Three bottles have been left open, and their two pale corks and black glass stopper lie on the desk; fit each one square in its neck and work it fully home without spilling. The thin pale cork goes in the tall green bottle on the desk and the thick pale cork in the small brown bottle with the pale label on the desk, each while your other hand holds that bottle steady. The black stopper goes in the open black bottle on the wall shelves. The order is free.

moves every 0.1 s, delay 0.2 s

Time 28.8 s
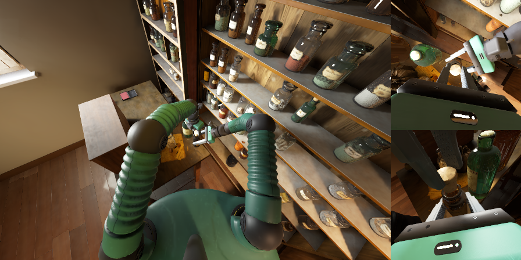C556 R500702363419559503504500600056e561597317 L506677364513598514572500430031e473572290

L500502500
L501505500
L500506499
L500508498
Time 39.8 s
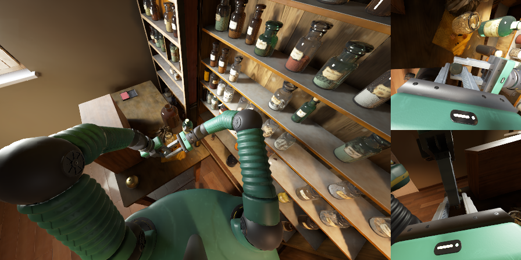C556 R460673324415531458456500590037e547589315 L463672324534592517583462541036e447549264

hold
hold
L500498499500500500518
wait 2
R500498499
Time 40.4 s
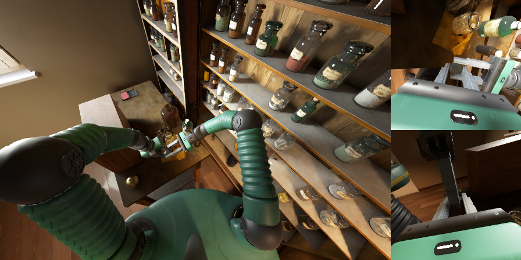C556 R460673324415531458456500590036e547589315 L463672325534593517583462541043e447549264

R503499499501498499500 L500495498
R507500500502495497500 L497489497
R508500500502494497500 L491481496
R505499499501496498500 L483472494
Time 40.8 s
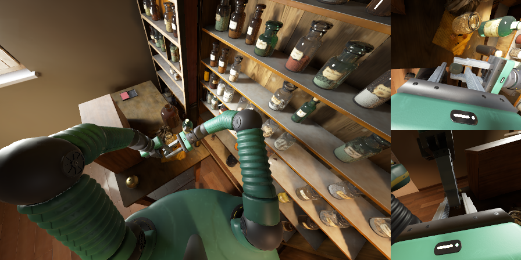C556 R460673324415532457455500589036e547589315 L462672324534593517583462541054e447548263

R509500500503493496500 L474469492
R520502502506485492500 L465471492
R531505504510477488500 L459476493
R539508506513472486500 L457480494
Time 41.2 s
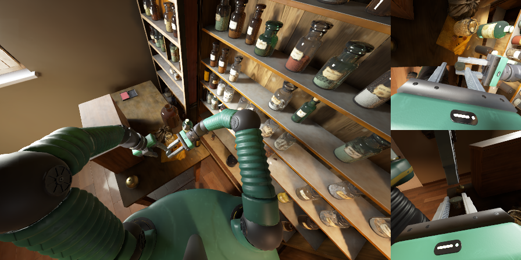C556 R463674324419536452449500586036e544588314 L457664323534592517583462541054e447545255

R544508507515469487500 L464484495
R546508507515467489500 L474489495
R547507507515466491500 L486493496
R548507508515466493500 L495496498
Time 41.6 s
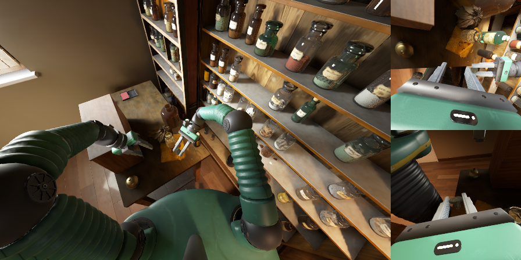C556 R479677327450558435420498560036e538589314 L439654320534592517583462541054e445545251

R549507510514465496500
R549507510512464498500
R550507510510463499500
R550506510508462500500
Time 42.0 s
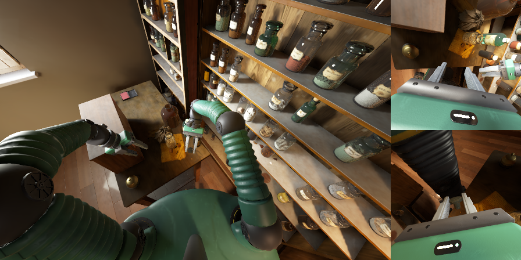C556 R498681330489575435401499516036e532589312 L435652319534592517583462541054e444545251

R550505510504462500500
R550505511501462499500
R550505511498462497500
R549504511495463495500
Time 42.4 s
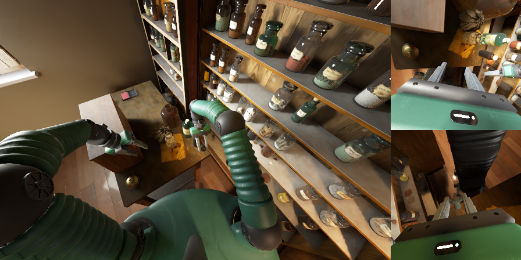C556 R516683334517582445405499470036e531586311 L435652319534593517583462541054e444545251

R549503511493464492500
R548503512493464489500
R546502513493465486500
R544501513494466483500
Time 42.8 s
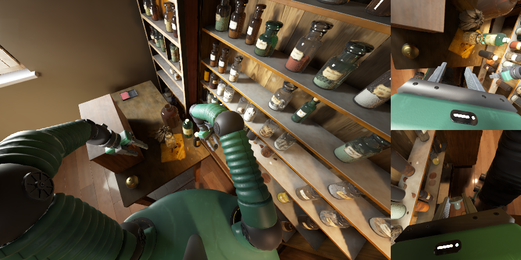C556 R538686340550577460437500422036e529586310 L435652320534593517583462541054e444545251

R542500514495467481500
R541500515497468480500
R540499516499469478500
R538498516501469477500
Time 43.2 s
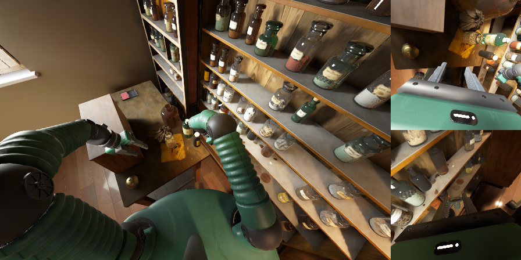C556 R554687345576562481475501403036e523587309 L435652319534593517583462541054e444545251

R536497518503470477500e476522496
R536496519506471478500e487530504
R536498520507474481500e494533508
R536500519506479485500
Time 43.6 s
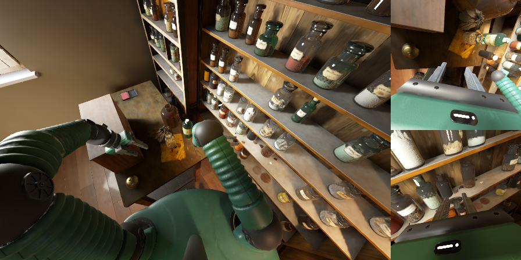C556 R572687353592531523524501403036e513593307 L435652320534593517583462541054e444545252

R532500516504486490500
R525499512502492495500 L501499499
R516499506
R509499502
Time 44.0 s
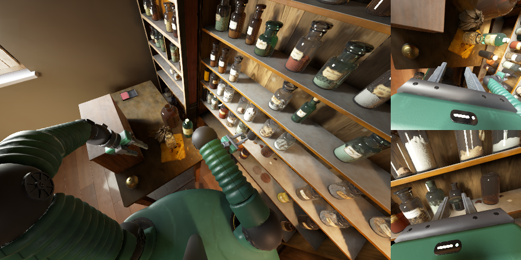C556 R586686362585507552552501414036e512606309 L435652320534593517583462541054e444545252

hold
hold
R501499499
hold
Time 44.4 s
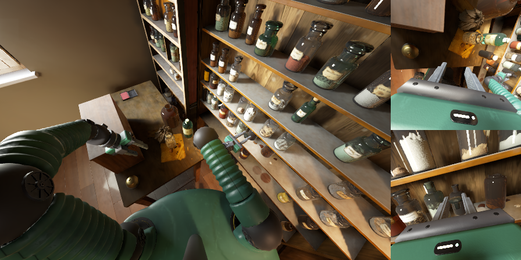C556 R590686364584506554554500416036e513608311 L435652320534593517583462541054e444545252

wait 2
R504494501501500498500
R509489504502500497500
R515482509503500496500
R521477512504500495500
R525476514504500494500
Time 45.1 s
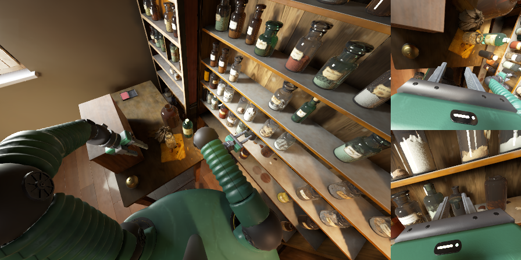C556 R592684365584503554554500416036e513609311 L435652320534593517583462541054e444545252

R526479515503500495500
R525486515502500496500
R524493514
R521497512
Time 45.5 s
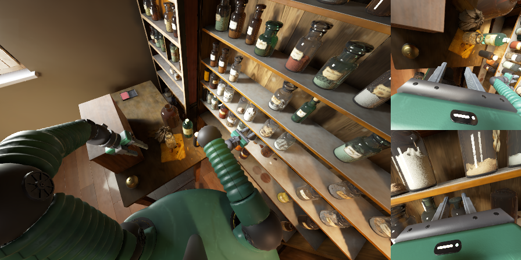C556 R602676371584494554554500416036e517609313 L435652320534593517583462541054e444545252

R516499509
R510500505
R505501502e507502503
R502503500
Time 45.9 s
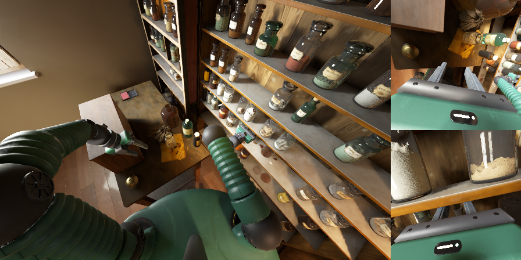C556 R610674376584492553554500416036e522611315 L435652320534593517583462541054e444545252

R501504499
R501504499
R500502499
hold
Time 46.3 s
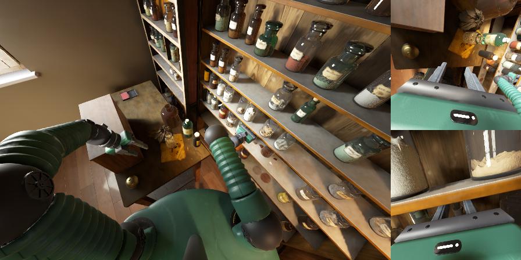C556 R611676377584492554554500416036e524613316 L435652320534593517583462541054e444545252

R500499499
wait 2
R500500499
R500502499
R500505499
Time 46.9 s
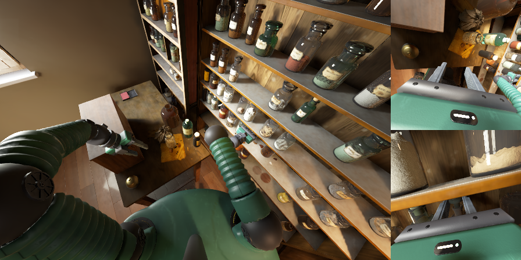C556 R611677377584492554554500416036e524614316 L435652320534593517583462541054e444545252

R501507499
R501507499
R500506499
R500509499
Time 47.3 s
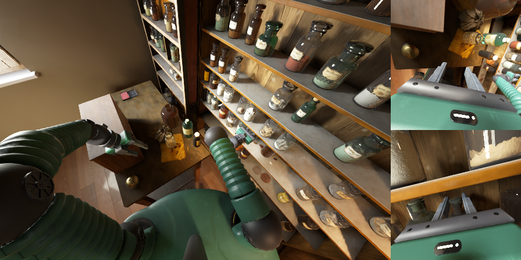C556 R611679377584492553554500416036e524616317 L435652320534593517583462541054e444545252

R500512499
R500514499
R501515500
hold
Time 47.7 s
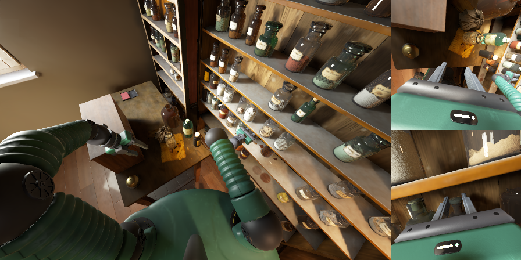C556 R612680378584489553554500416036e525619318 L436652320534592517583462541054e445545253

hold
hold
R501510500
R501506499
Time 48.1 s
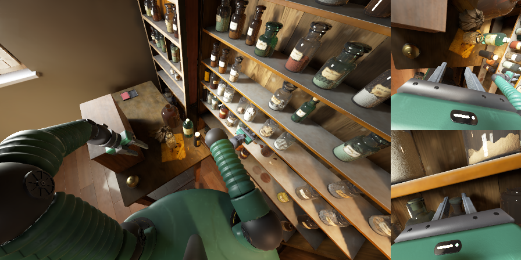C556 R613680379584489553554500416036e526620319 L436653321534592517583462541054e445545254

R501503499
R501500499499500502518
hold
hold
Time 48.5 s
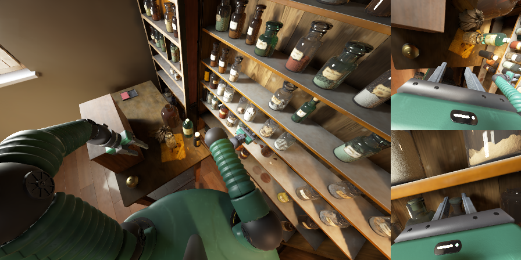C556 R612680378584491553554499416036e525618317 L436652320534593517583462541054e444545252

R500498499
hold
R497498497
R495499495
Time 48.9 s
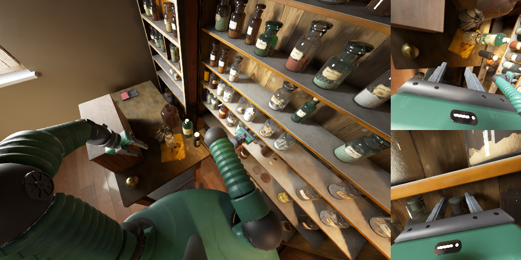C556 R611680377584492553554500416054e524617317 L435652320534593517583462541054e444545252

R489499492
R484499489
R478499485
R474500482
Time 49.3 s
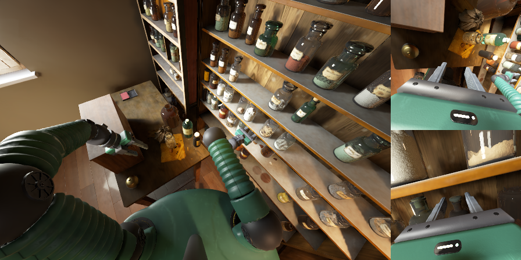C556 R608680375584492554554500416054e522616316 L435652319534593517583462541054e444545252

R470502480e484496492
R468502478500500500500e484494491
R469502479e488495493
R472501481e490497494
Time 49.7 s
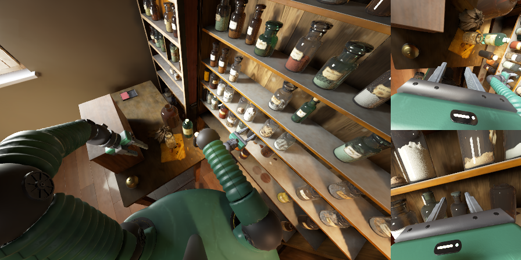C556 R597681368584492554554500416054e516614313 L435652320534593517583462541054e444545252

R480501486e497497498
R488501490e502498501
R495500495e502499501
hold
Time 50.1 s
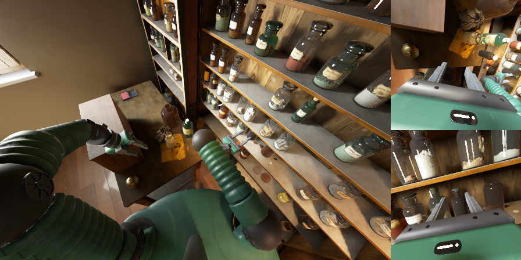C556 R587682361584492554554500416054e512612310 L435652320534593517583462541054e444545252

hold
hold
hold
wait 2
R501500500
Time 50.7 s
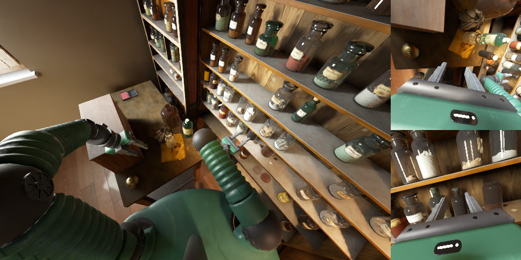C556 R585682360584492554554500416054e512611311 L435652320534593517583462541054e444545252

hold
hold
hold
hold
hold
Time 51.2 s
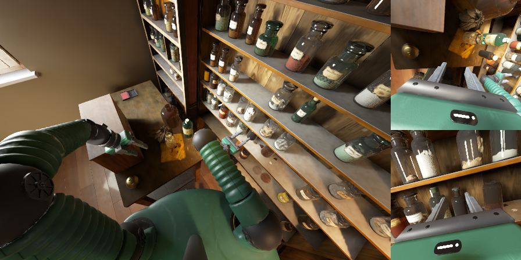C556 R585682360584492554554500416054e512611311 L435652320534593517583462541054e444545252

hold
hold
hold
hold
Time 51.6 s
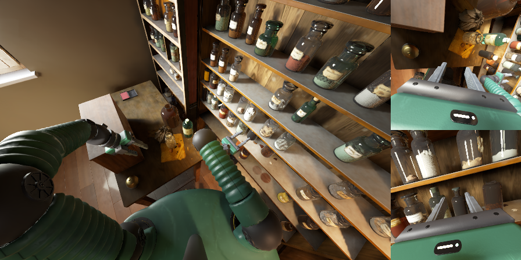C556 R585682360584492554554500416054e512611311 L435652320534593517583462541054e444545252

hold
hold
hold
hold
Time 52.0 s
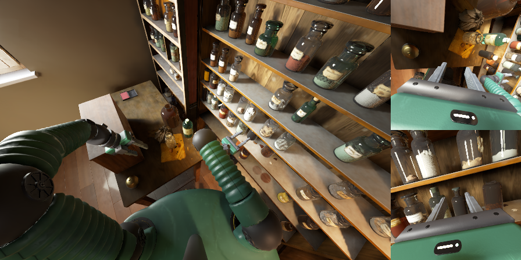C556 R585682360584492554554500416054e512611311 L435652320534593517583462541054e444545252

done
